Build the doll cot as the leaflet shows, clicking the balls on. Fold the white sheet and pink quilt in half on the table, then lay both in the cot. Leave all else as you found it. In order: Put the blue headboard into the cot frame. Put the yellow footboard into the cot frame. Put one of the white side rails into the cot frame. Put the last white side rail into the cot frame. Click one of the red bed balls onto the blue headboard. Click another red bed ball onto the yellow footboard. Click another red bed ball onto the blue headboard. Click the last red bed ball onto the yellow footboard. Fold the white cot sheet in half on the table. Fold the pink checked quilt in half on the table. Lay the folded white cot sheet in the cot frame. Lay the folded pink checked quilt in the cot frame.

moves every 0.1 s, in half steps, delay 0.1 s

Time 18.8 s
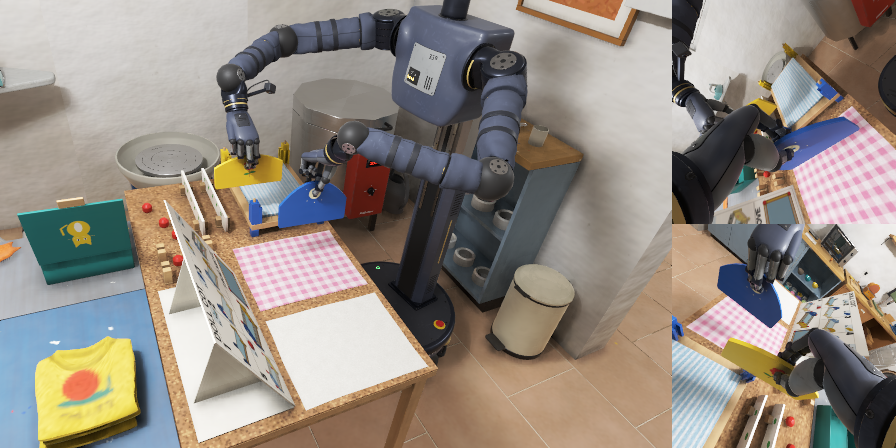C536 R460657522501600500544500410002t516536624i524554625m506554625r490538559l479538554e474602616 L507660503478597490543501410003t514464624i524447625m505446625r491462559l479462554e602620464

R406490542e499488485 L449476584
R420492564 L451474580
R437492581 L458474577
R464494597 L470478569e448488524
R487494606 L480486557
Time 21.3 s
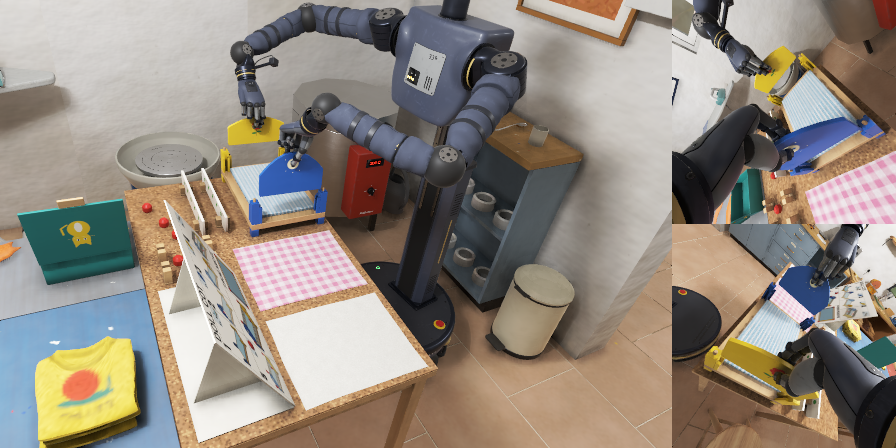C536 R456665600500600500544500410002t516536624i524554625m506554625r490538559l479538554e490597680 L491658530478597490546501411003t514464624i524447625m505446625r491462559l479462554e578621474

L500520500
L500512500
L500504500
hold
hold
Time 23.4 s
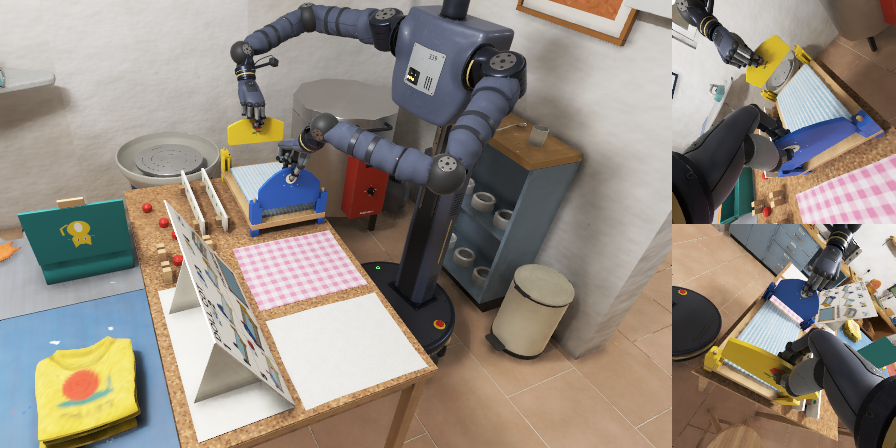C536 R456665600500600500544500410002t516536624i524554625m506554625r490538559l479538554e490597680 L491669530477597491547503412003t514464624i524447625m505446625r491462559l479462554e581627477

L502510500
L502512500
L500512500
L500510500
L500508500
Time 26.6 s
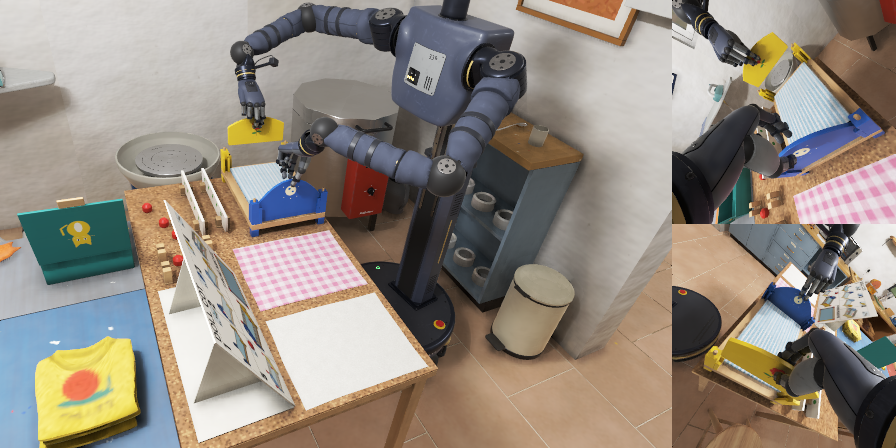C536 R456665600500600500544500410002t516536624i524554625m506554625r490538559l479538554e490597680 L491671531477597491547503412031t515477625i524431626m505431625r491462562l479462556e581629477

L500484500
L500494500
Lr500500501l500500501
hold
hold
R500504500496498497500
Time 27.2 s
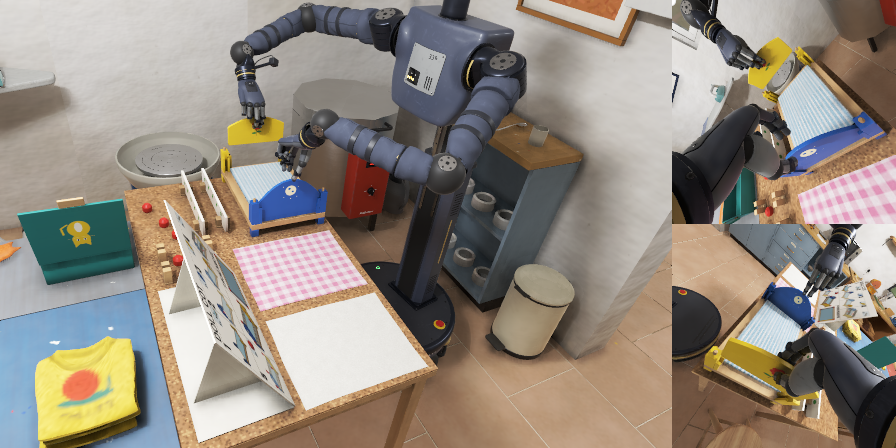C536 R456665600500600500544500410002t516536624i524554625m506554625r490538559l479538554e490597680 L491667531477597491547503412036t515479624i523428626m506428625r490460566l478461560e580627476

R498510502493496496500
R498516502493496496500
R500520500
R500514500
R500504500
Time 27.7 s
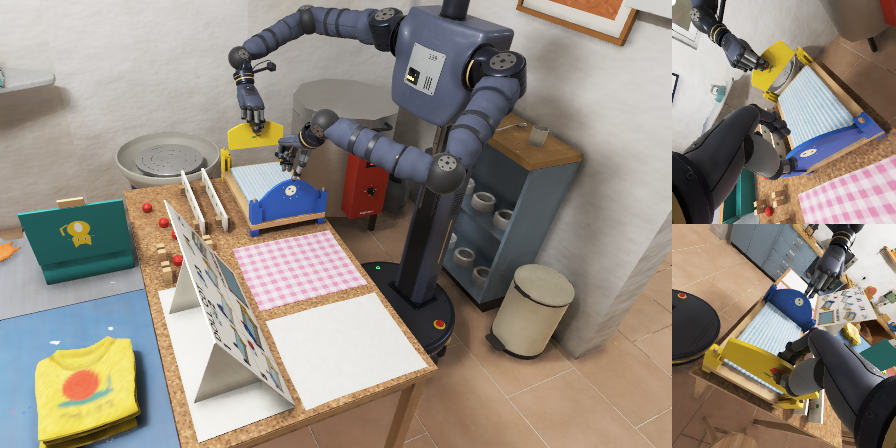C536 R456669600503600496546495411002t516536624i524554625m506554625r490538559l479538554e490599679 L491667531477597491547503412036t515479624i523428626m506428625r490460566l478461560e580627476

hold
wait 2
R500500500
R502504500
R502508500
R502510498
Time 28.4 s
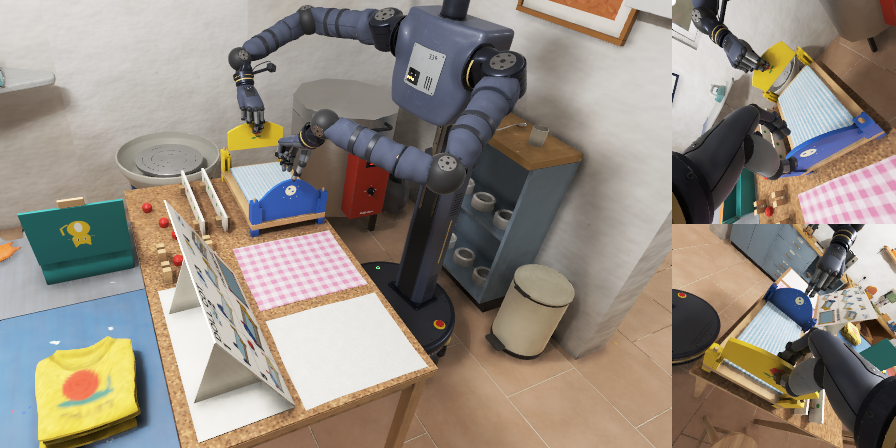C536 R456669600503600496546495411002t516536624i524554625m506554625r490538559l479538554e490599679 L491667531477597491547503412036t515479624i523428626m506428625r490460566l478461560e580627476

R500512498
R502512500500498500500
R504512503
R504514503
R502512502
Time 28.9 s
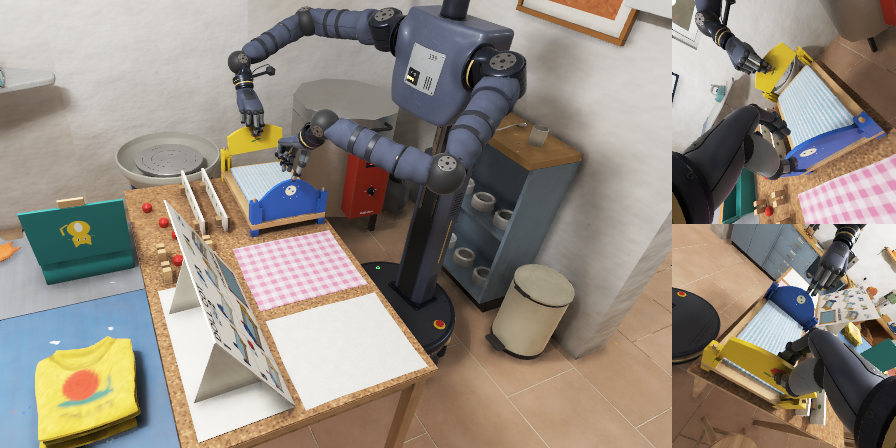C536 R456672600503600496547495412002t515536624i524554625m506554625r490538559l479538554e489600678 L491667531477597491547503412036t515479624i523428626m506428625r490460566l478461560e580627476

R500510502
R500512500
R498512498
R496512499
R498500500
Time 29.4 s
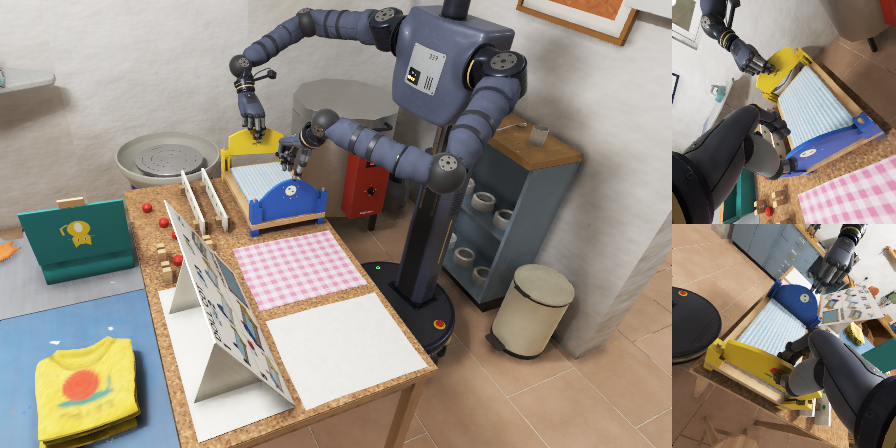C536 R457675600502600495547495412002t516536624i525554625m506553625r490538559l479538554e489601677 L491666531477597491547503412036t515479624i523428626m506428625r490460566l478461560e580627476

hold
hold
hold
hold
hold
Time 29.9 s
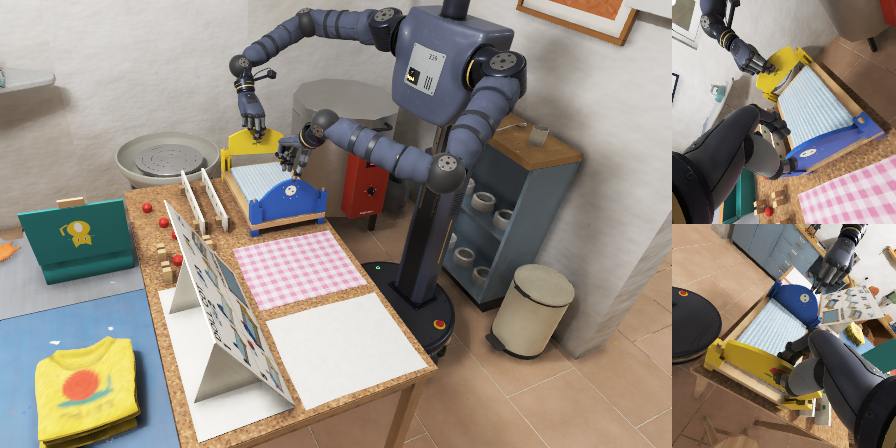C536 R457675600502600495547495412002t516536624i525554625m506553625r490538559l479538554e489601678 L491667531477597491547503412036t515479624i523428626m506428625r490460566l478461560e580627476

R496490497
R496480499
R498474500
R500470500
R502470500
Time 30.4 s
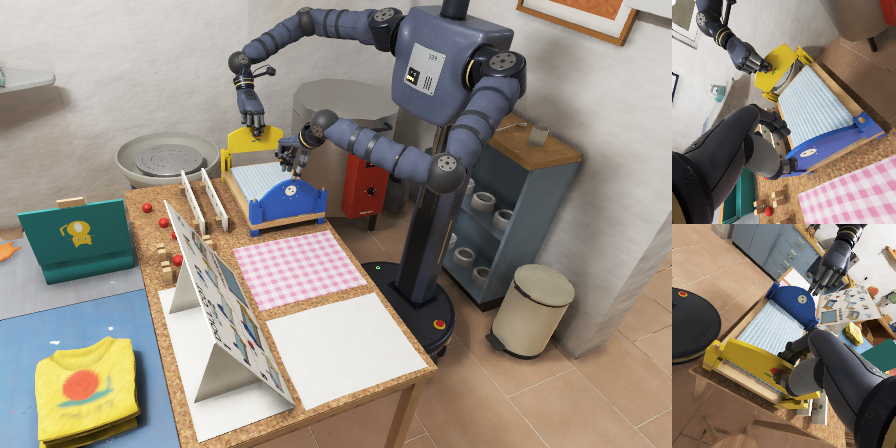C536 R456672600503600496547495412002t516536624i525554625m506554625r490538559l479538554e489600678 L491667531477597491547503412036t515479624i523428626m506428625r490460566l478461560e580627476

R502474498
R500486498
hold
hold
R500496500501500496500
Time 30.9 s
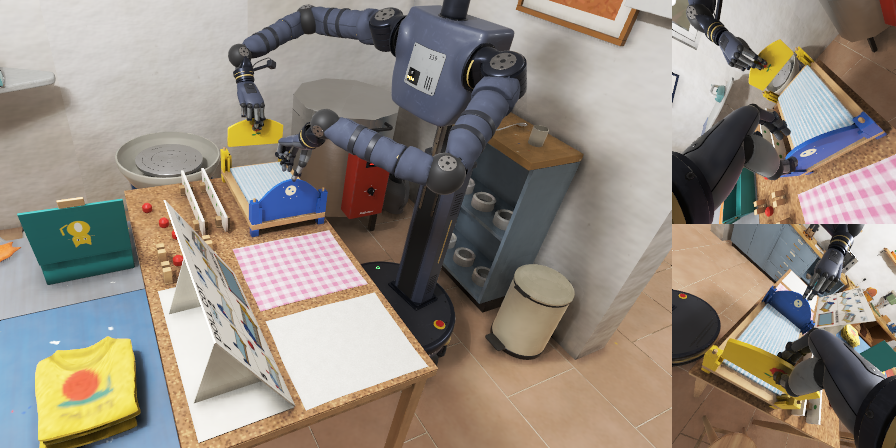C536 R456666600502600496547495412002t516536624i525554625m506553625r490538559l479538554e490599679 L491667531477597491547503412036t515479624i523428626m506428625r490460566l478461560e580627476

R500496500502500492500
R498504500
R498514500
R500512500
hold
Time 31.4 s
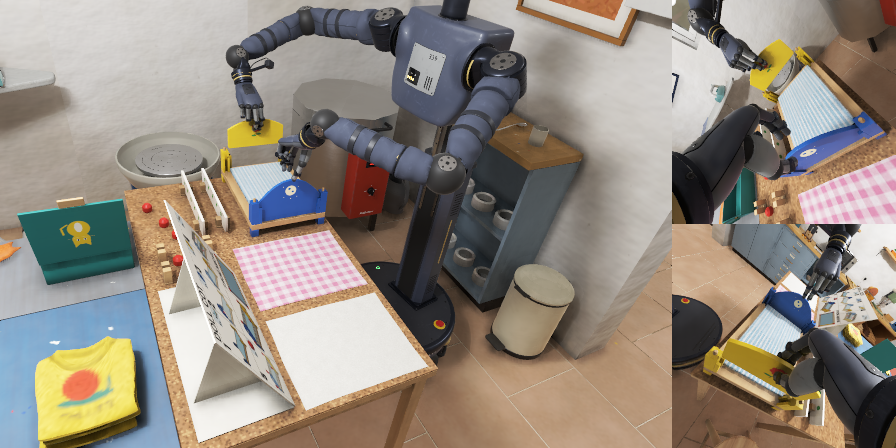C536 R456668600506600496547494412002t516536624i525554625m506553625r490538559l479538554e489600678 L491667531477597491547503412036t515479624i523428626m506428625r490460566l478461560e580627476

R502500500
hold
hold
hold
R500502500502502500500
R500506500
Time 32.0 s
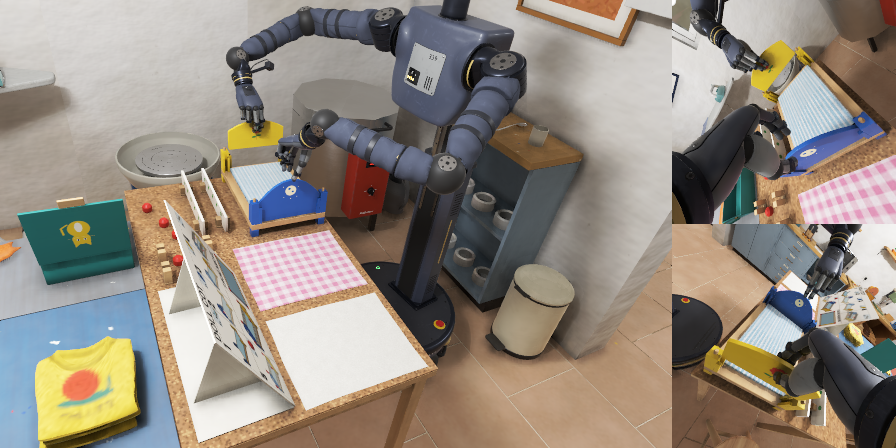C536 R456668600506600496547494412002t516536624i525554625m506553625r490538559l479538554e489600678 L491667531477597491547503412036t515479624i523428626m506428625r490460566l478461560e580627476

R500508500502500498500
R500510500
R500510500
R500510500
R502510500
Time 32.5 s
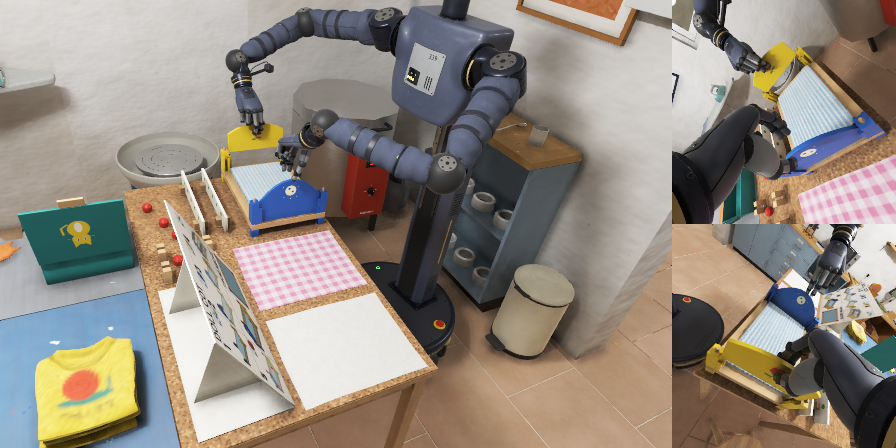C536 R456671600506600498546495411002t516536624i525554625m506553625r490538559l479538554e488601677 L491667531477597491547503412036t515479624i523428626m506428625r490460566l478461560e580627476

R502510500
R500512500
R500512500
R500510500
R500508500
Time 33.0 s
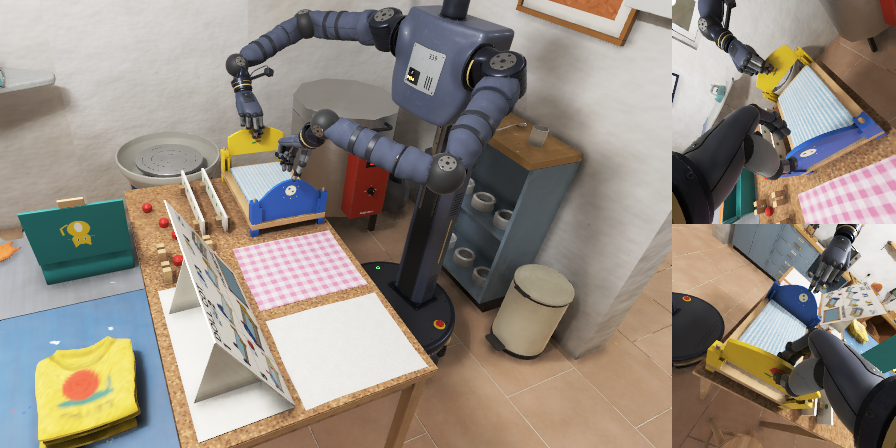C536 R456674600507600498546495411002t516536624i525554625m506553625r490538559l479538554e488602676 L491667531477597491547503412036t515479624i523428626m506428625r490460566l478461560e580627476

R502510500
R502510500
R500510500
R500510500
R500510498
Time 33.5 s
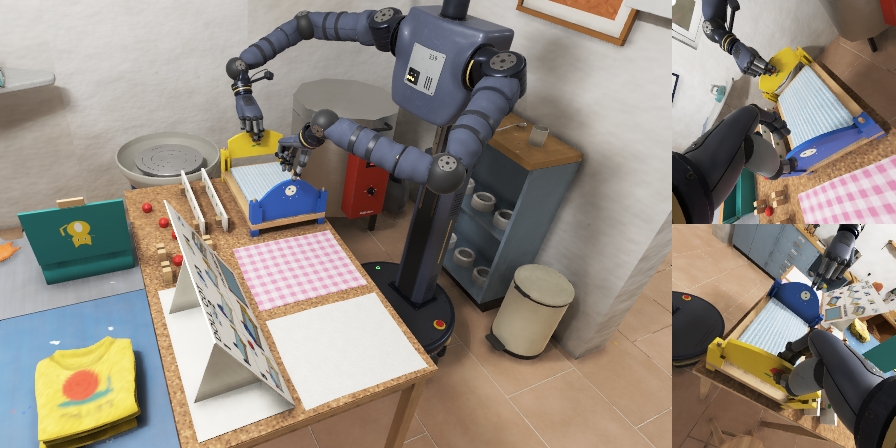C536 R456677600506600498546495411002t516536624i525554625m506553625r490538559l479538554e488603675 L491667531477597491547503412036t515479624i523428626m506428625r490460566l478461560e580627476

R502510498
R502510500
R500510500
R500510500
R500510500
